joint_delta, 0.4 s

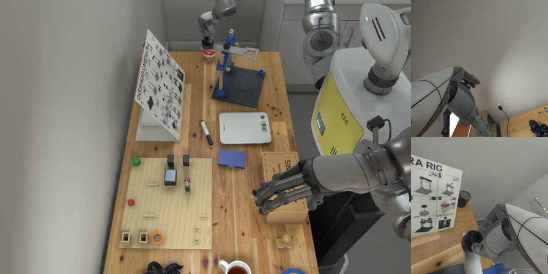R joints 71 121 -101 104 -113 46 -105, 367 -696 253, -4 3 -100, 50 -87 -4, 11, tips 15 31 134, 16 68 135, 7 47 75, -11 44 66. L joints 62 106 4 133 -87 87 -122, 383 287 659, 49 3 -87, -87 -1 -49, 104, tips 9 10 133, 25 -112 135, 6 -113 135, -11 -113 131. Torso joints 924. Base. Camera 571 540 1229, -9 -58 -81, -99 16 0

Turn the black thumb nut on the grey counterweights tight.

R495387554437531828895489t503529489i506472488m500500496r500501495 L503503495500501496500500 B500500500
